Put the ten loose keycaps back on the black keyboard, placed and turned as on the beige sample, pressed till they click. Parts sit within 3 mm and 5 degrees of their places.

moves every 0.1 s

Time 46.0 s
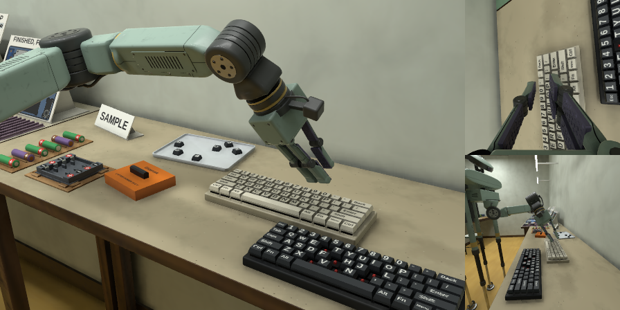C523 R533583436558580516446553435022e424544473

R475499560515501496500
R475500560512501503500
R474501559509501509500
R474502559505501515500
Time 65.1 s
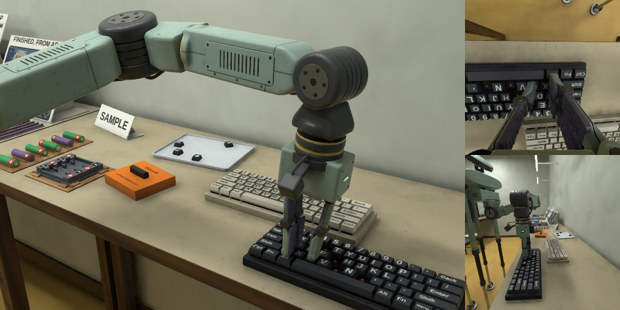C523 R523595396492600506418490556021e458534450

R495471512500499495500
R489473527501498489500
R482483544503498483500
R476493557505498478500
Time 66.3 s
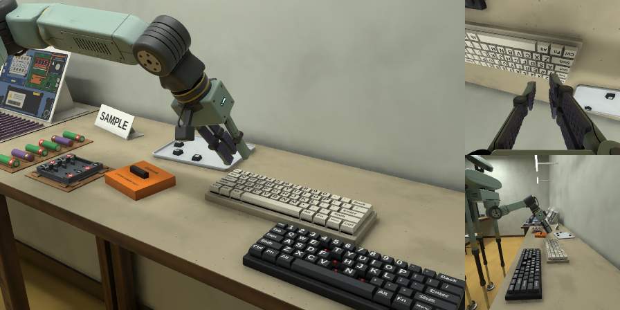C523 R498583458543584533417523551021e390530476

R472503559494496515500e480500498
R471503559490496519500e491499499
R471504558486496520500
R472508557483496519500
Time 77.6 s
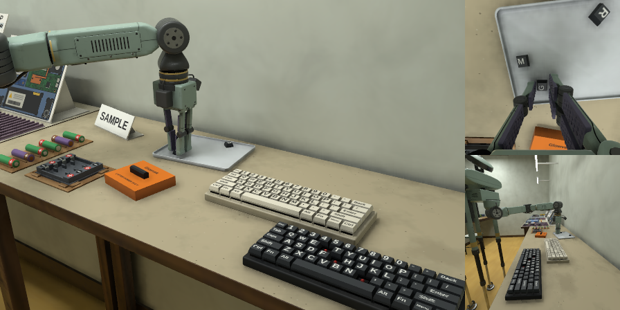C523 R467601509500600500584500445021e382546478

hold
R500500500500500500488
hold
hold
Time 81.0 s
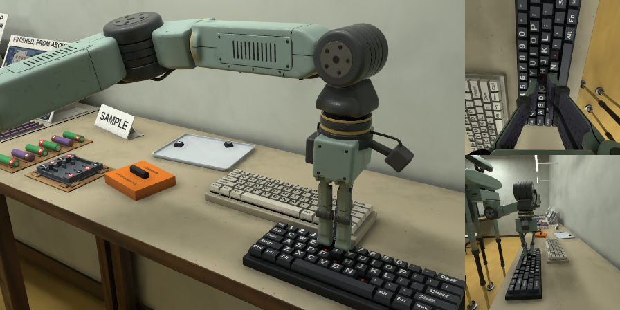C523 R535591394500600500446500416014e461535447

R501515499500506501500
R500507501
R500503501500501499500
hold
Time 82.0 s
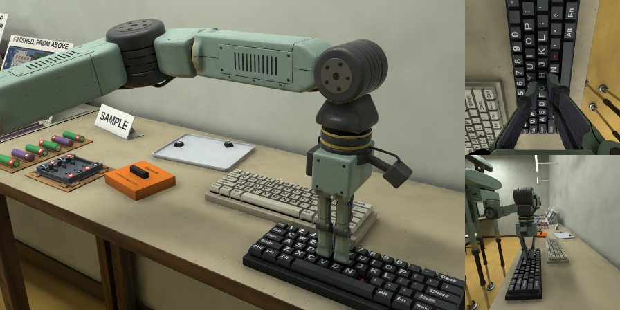C523 R535595394500600500443500418014e461537447

R500505500500500500515
R500502500500500500507
hold
hold
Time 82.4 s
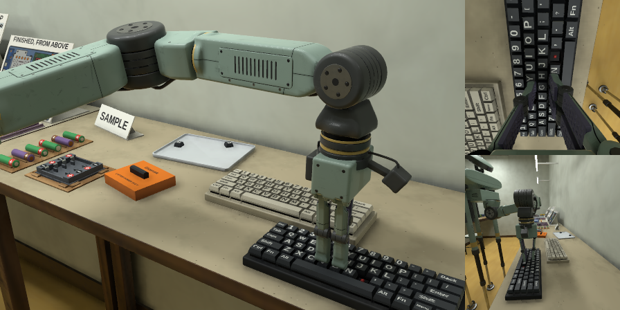C523 R535596394500600500443500417021e461538448

hold
hold
R498497498498500502500
R497495495495500503500
R496496493494500504500
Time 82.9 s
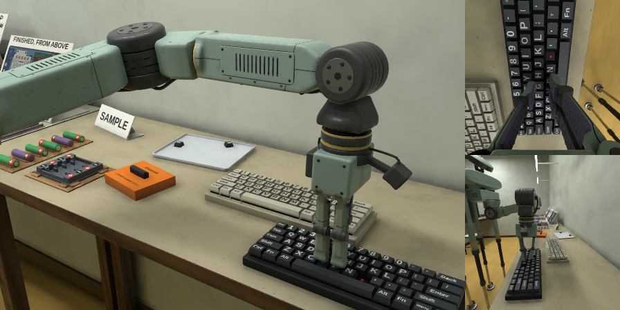C523 R534595393498600496444495418021e461538447

R495500494495500504500
R497505495
R499509498
R500507500499500500500
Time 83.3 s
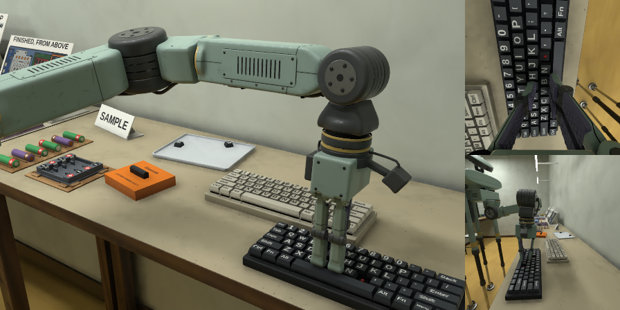C523 R533596392495600492444491418021e462540448

hold
hold
R499496500
R499487501500501500500
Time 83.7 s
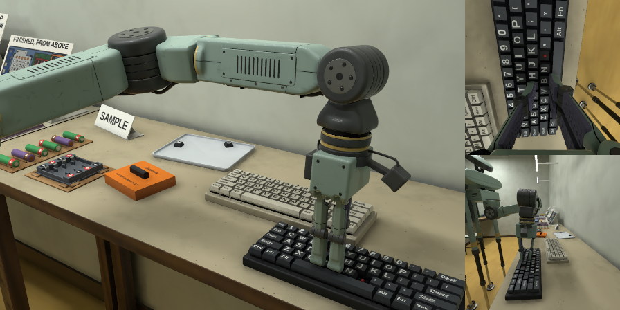C523 R533595392495600492444490418021e462540448

R498476509500502497500e492493507
R495471520501504493500
R489478541503506487500
R484488558506507482500
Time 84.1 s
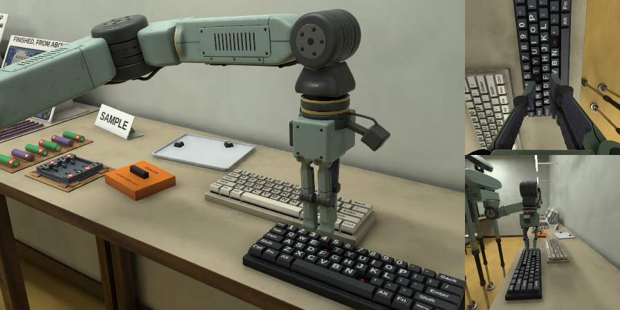C523 R530586403508600495438501422021e454536455

R482495567509507478500
R482495568512507476500
R483496566515507477500
R482496567517506479500
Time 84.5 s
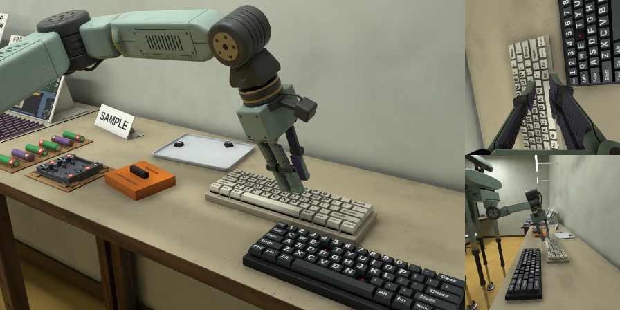C523 R523584431540591510436536432021e426536472

R481497568519505484500
R481498567519504490500
R481499568517504497500
R480499568514504503500
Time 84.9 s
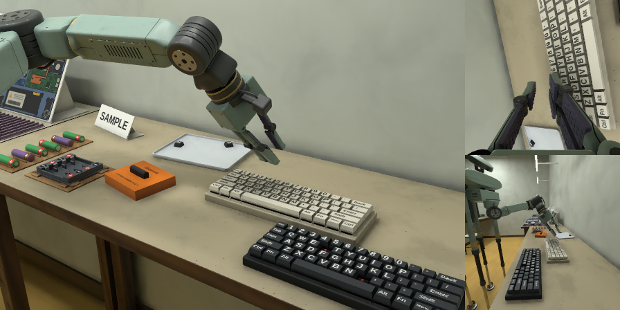C523 R515583459552581528438558448021e402536477

R479501567509504510500e476496500
R479502566504504516500e488495499
R479503566498505520500
R479503565494506523500
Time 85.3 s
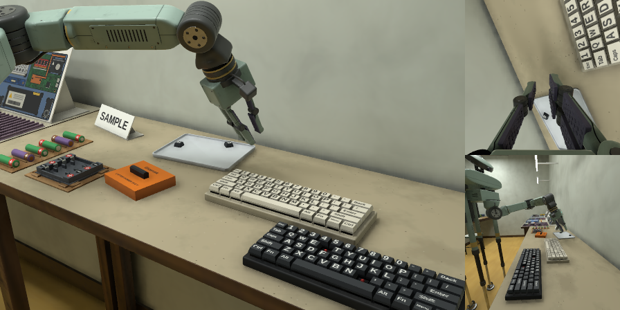C523 R506584487534590527422543454021e395534477

R479504565490507523500
R480505564488508522500
R481509560487508518500
R482514555488507515500
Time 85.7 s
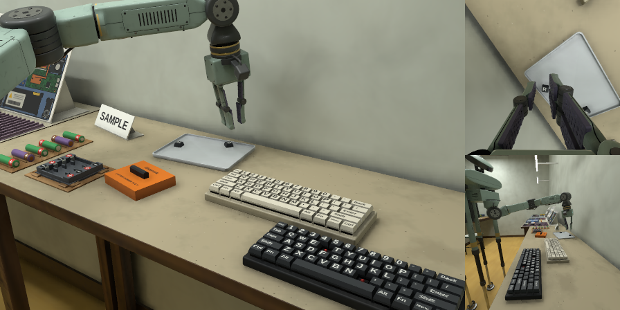C523 R498587513509599508409511459021e407535476

R487523537491506510500
R494531519494506507500
R499528505498505504500
R500520500500503502500
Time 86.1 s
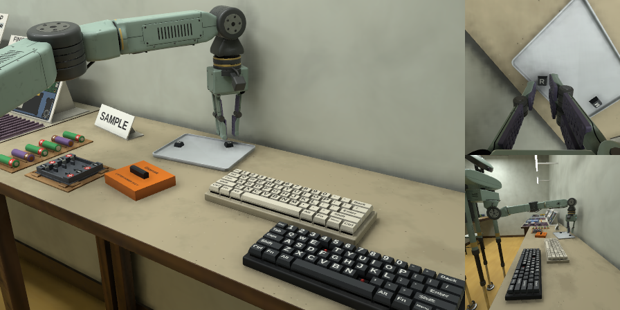C523 R496597520500600499406500466021e418541475

R500509500
hold
hold
hold
R500504499501501500500
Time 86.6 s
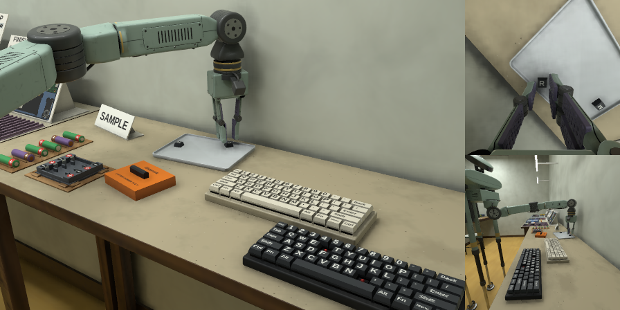C523 R496599520500600500406500466021e418542475

R500508499
R500508500500501500500
R500505500
hold
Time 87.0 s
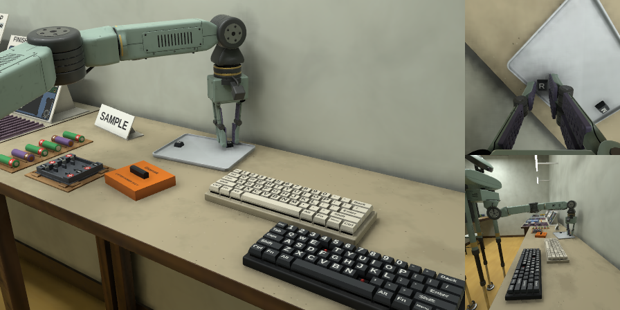C523 R496601520500600500405500467021e417543475

R500501500
hold
R500500500500500500487
hold
hold
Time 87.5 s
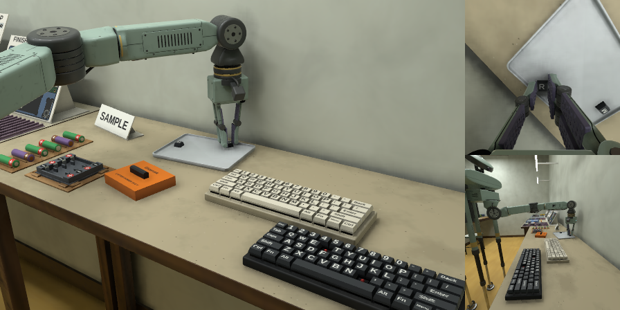C523 R496602520500600500405500467015e417543475

hold
hold
hold
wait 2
R500492500
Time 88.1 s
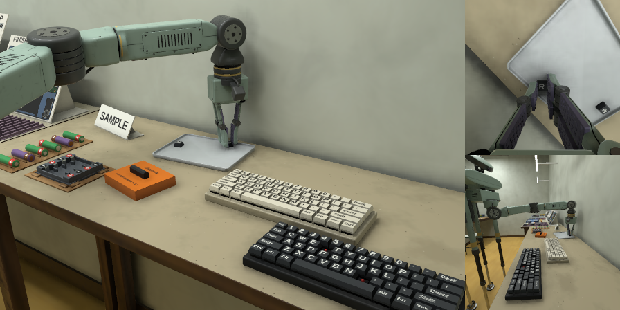C523 R496601520500600500405500467014e417543475

R500482500500499500500
R501469499502492498500
R503464494505484495500
R509465478508477491500
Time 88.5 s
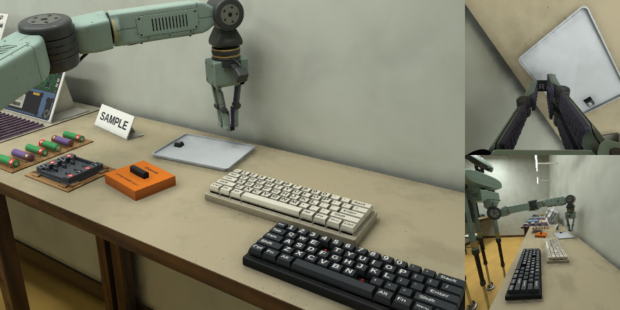C523 R497589518504600506412507453014e415538475

R514474459510475486500
R519484447511474481500e459487502
R520492441510473476500e463495502
R522496437507473472500
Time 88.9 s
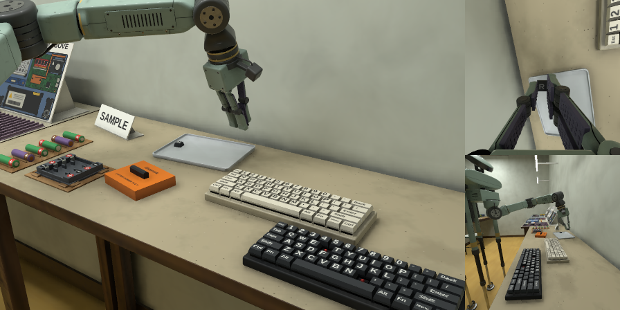C523 R504583496526593527441537428014e399531476

R522496436503474469500
R522496437497476470500
R522498437491478473500
R522499437485479478500
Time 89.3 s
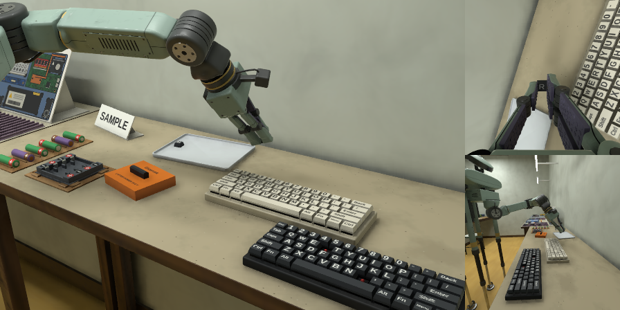C523 R513581470550579535486547413014e395533477

R521500438480479484500
R520501437476479491500
R519503437473478498500
R519503437473477506500
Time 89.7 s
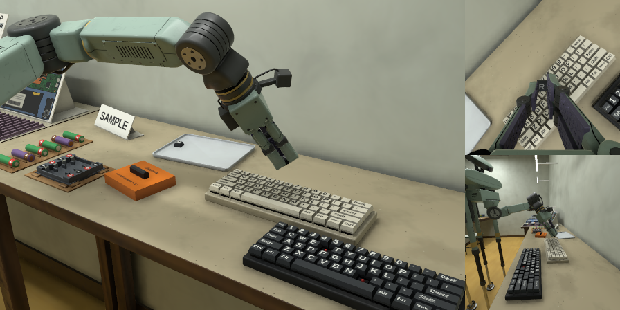C523 R521582444549584523519515403014e410538476

R519504437473476512500
R519504436475475517500
R518505436478473520504
R518505437484472521500
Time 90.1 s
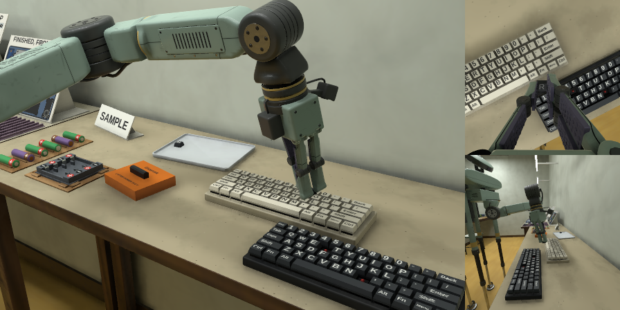C523 R528584418521598505553493415014e437538467

R518507439489472520500
R513515455494475514500
R506524476497479509500e526514480
R502523492498485504500e511515493
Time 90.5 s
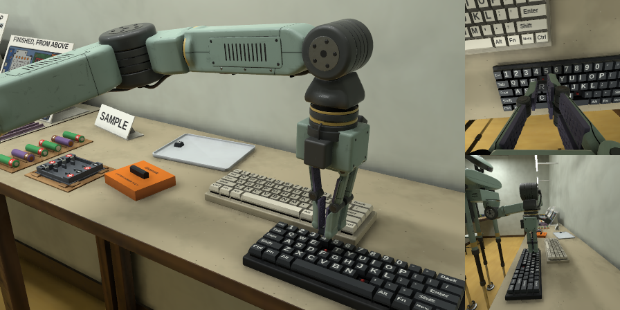C523 R532591402500600500579500438014e457539452

R501516498499491501500
R500507500500495499500
hold
R500500501500500500500
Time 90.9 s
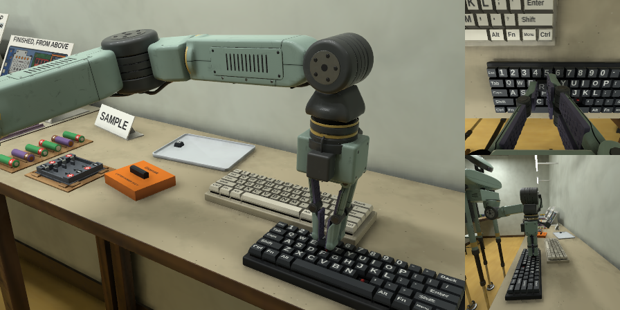C523 R533594402501600500582500443014e458541452

hold
R500500500
R500503500
R500507501
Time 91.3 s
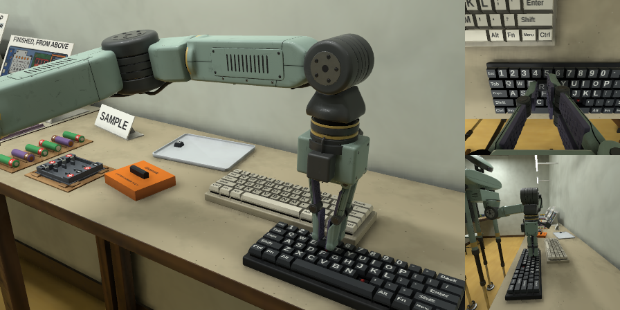C523 R533594402500600500582500443014e458542452

R500508501
R500505500500500500514
R500502499500500500507
hold
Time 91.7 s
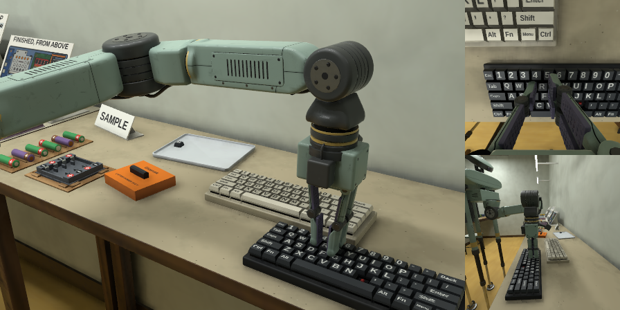C523 R533596402500600500582500443021e458543452

hold
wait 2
R502497499499500498500
R505494497497500496500
R506495496496500494500
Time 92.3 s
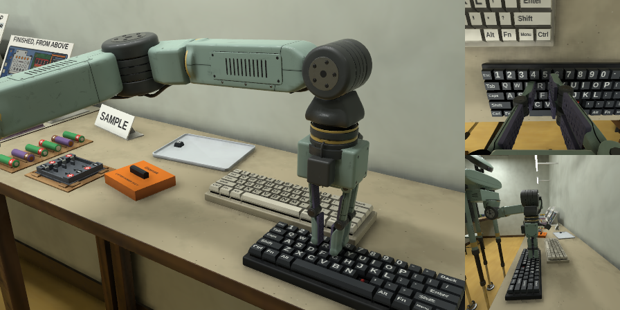C523 R534595401503600498582497443021e457543453

R506499495496500494500
R505505497
R502509499
R500508500
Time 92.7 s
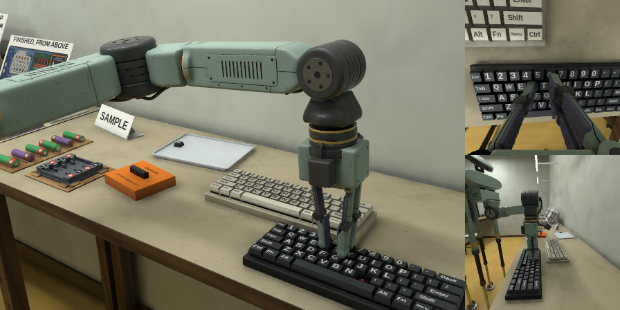C523 R535596400508600495582490443021e456544454

hold
R500505499
hold
R500503499
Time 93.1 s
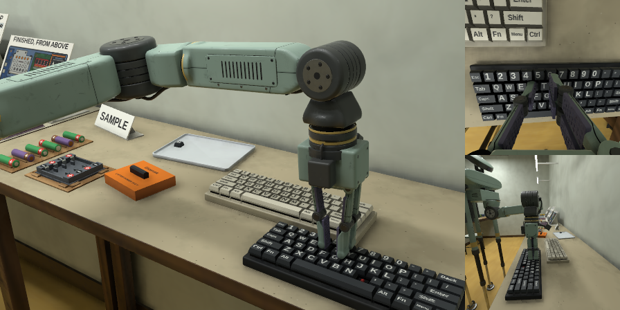C523 R535596400508600495582491443021e456544454

R500497500
R499488501
R496476507500499497500
R491470516501499494500
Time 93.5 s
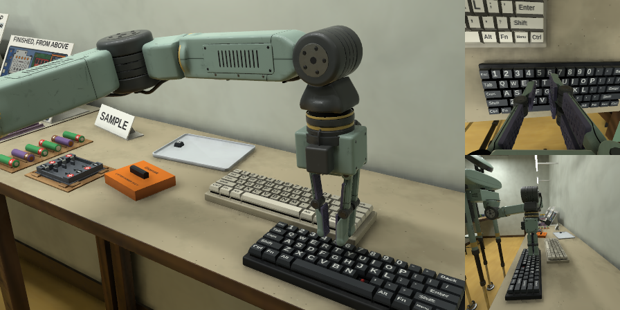C523 R534590402510599495582489444021e455542455

R482478534502498489500
R474488549504498485500
R468494559507497481500e429506542
R468496557509497479500
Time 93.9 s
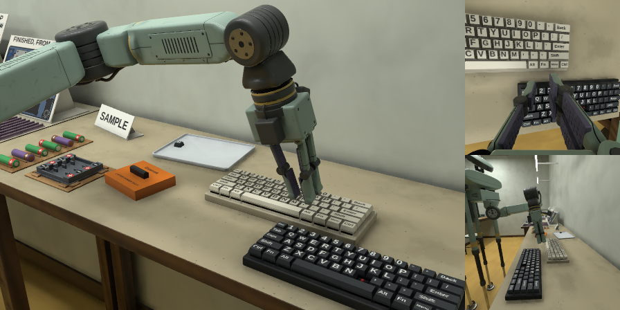C523 R524585422533594503579474445021e434540469

R469497557512496478500
R468496559514496479500
R468496558515496483500
R468497558515495486500
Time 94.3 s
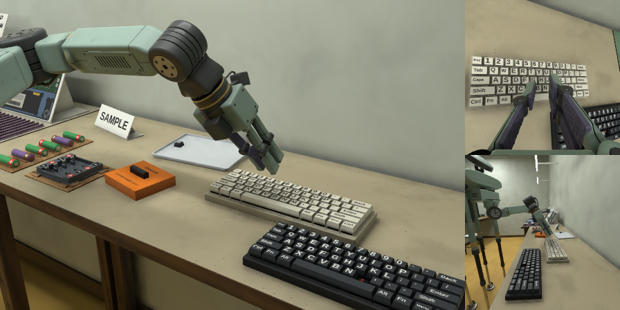C523 R511583446557579523573463443021e402544478

R468498558514494492500
R467499557512494498500
R466500558508494505500
R466501557504495510500
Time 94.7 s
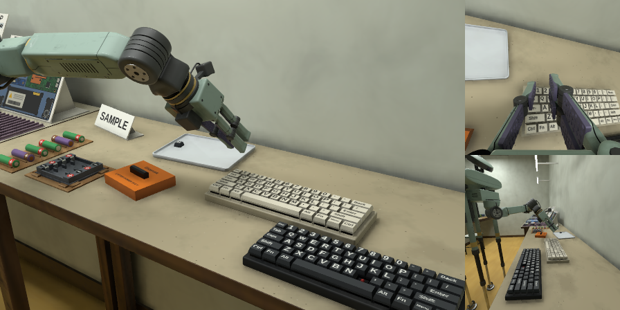C523 R497583470556574538577471444021e380545477

R466502559499495515500
R466503557495495519500
R465504557489496521500
R465504555486497521500
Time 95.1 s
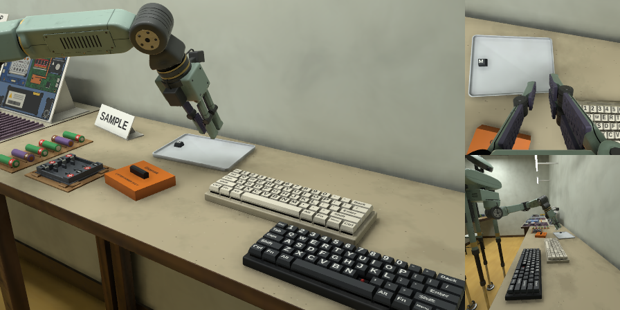C523 R483584493532589532586487450021e374540475

R465504556483497521500
R467505555482497519500
R467510554482498516500
R470517549484498513500
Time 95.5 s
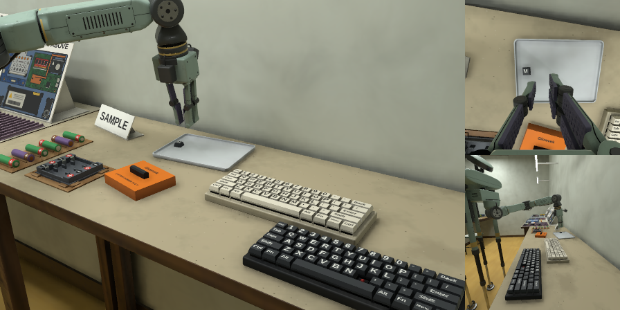C523 R469587516508599509589497455021e380537476

R480526531489498509500
R491531513494498506500
R498527503498499504500
R501516500
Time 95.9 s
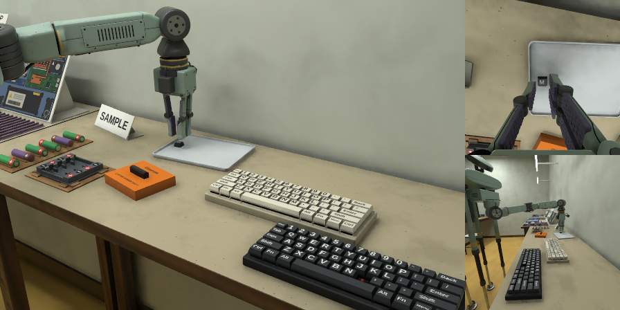C523 R466598521500600500590500457021e387542478

R500507500
R500502500
hold
hold
R500504500500499500500
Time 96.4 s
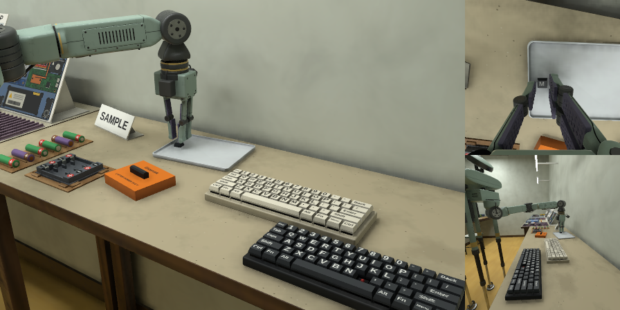C523 R466599521500600500590500457021e387543478

R500508500
R500509500500499500500
R500505500
R500502500
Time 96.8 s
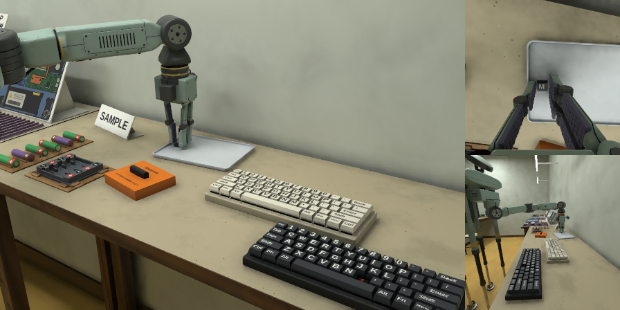C523 R466601521500600500591500458021e387544478

hold
R500501500500500500487
R500500500
hold
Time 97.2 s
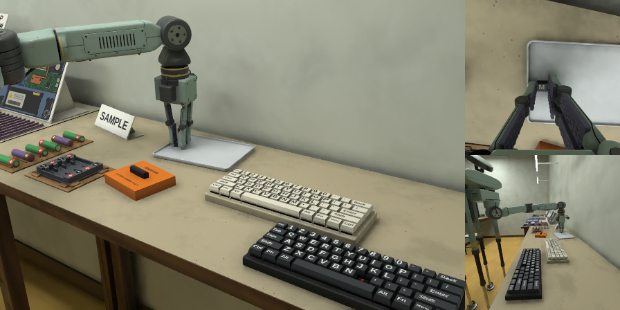C523 R466602521500600500591500458015e387544478

hold
hold
hold
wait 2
R500492500
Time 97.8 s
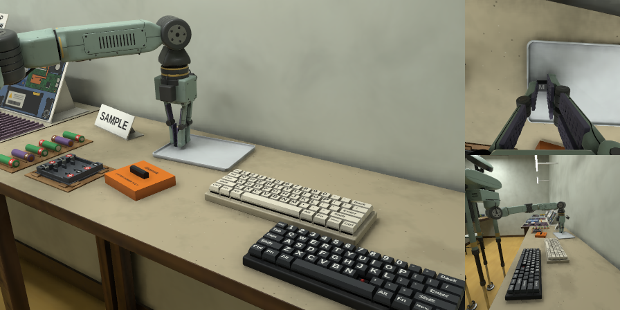C523 R466602521500600500591500458014e387544478

R500482499
R502468498502501499500
R504461494505501497500
R514465477510501494500
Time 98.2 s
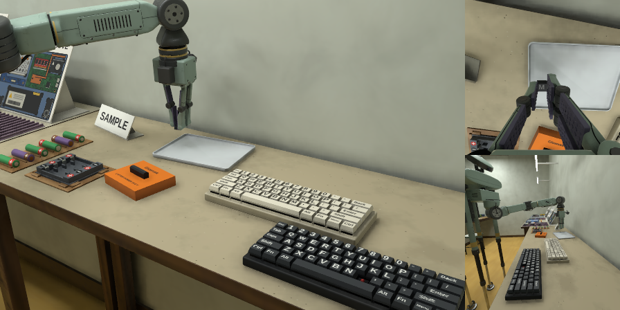C523 R467588520503600505590500457014e385538477

R525475459514502491500e480488495
R533485445517503487500e478494495
R535492443518502484500e481498496
R535496441518502481500
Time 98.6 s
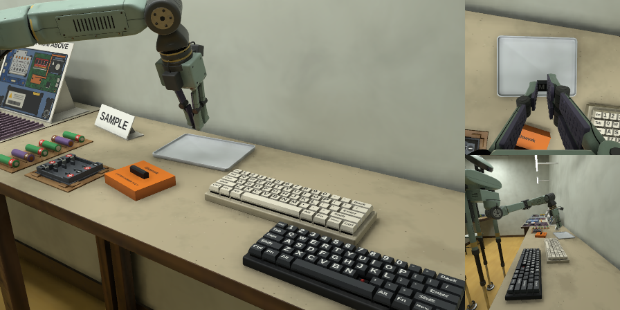C523 R480583498522593530589494454014e377534475

R536496441516503479500
R535497441512504479500
R535498442508505481500
R536499440503505484500
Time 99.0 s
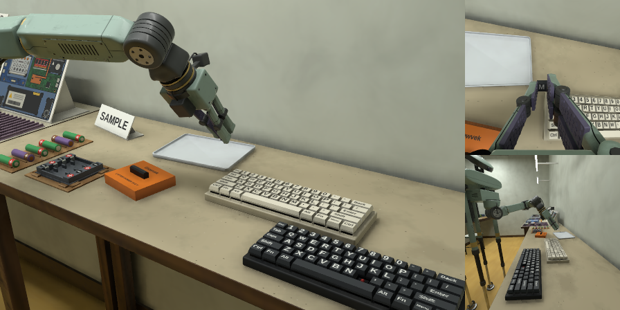C523 R494581473548577542582478447014e378536476

R535499440499506487500
R535499440495506490500
R534500441493506494500
R534501440491505498500
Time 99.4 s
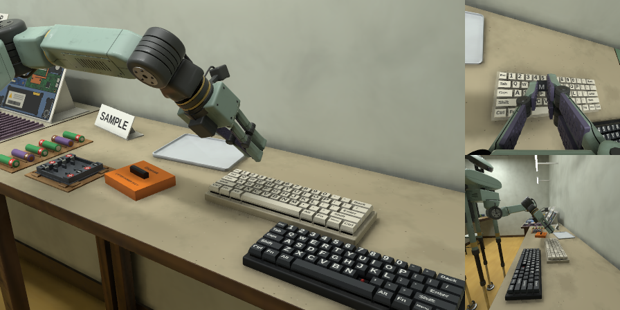C523 R508581448560574532574465443014e393540478

R534501439489505502500
R533502440488505507500
R533503439487505513500
R532504439487504519500
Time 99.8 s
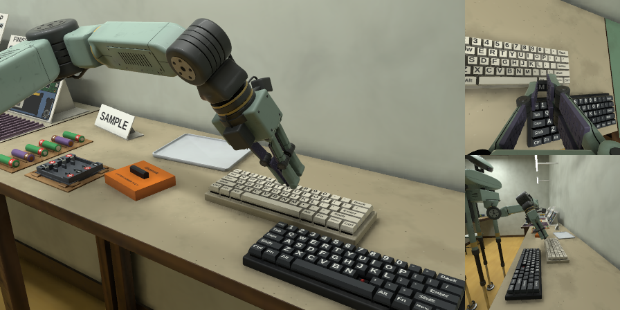C523 R522582423550585515576465445014e419540475

R532504439488504522500
R531503440490503524500
R531504440492502524500
R532505439495502523500
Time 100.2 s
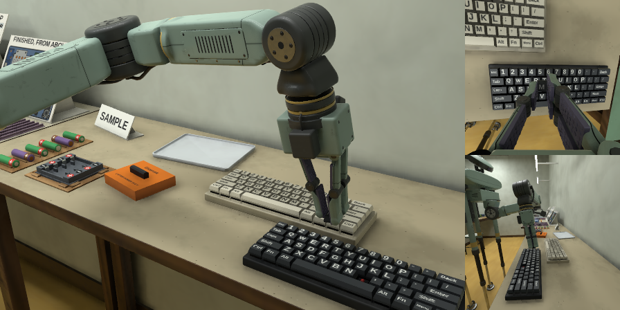C523 R534584399518598502583485445014e451537458

R530508444498502519500
R522515458499502514500
R512523478500501507500
R505522493500501503500
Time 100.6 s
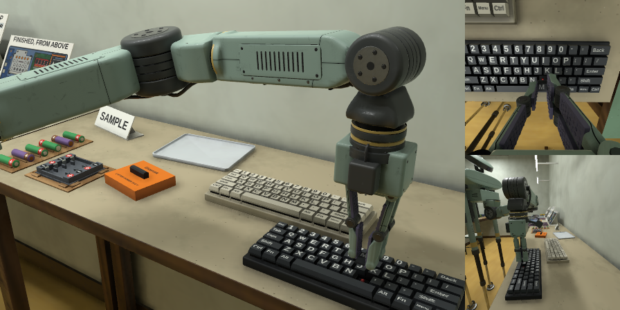C523 R542591384500600500582500443014e469538437

R501516499
R500508501
R500503501
hold
hold
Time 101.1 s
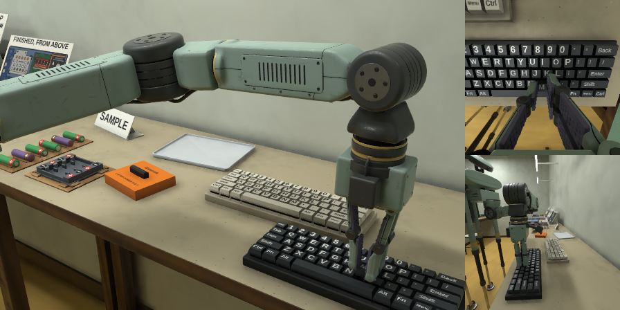C523 R542594384500600500582500443014e470541437

R500503500
R500506500
R500507500
R500505500500500500514
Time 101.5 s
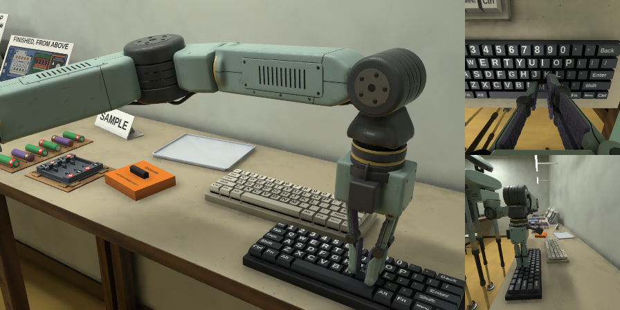C523 R542596384500600500582500443014e470542437

R500503500500500500507
hold
hold
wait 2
R502497499498500498500
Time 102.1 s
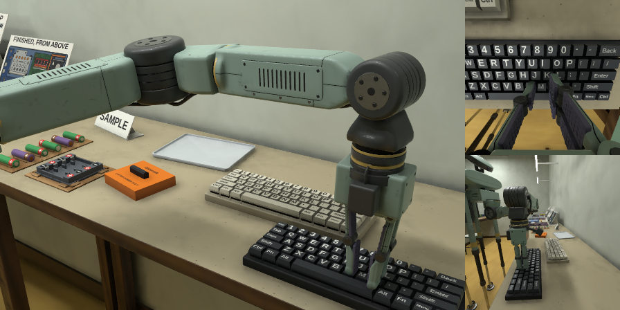C523 R542596384500600500582500443021e470542437

R504495497497500495500
R505496496496500494500
R506499495496500495500
R504504498
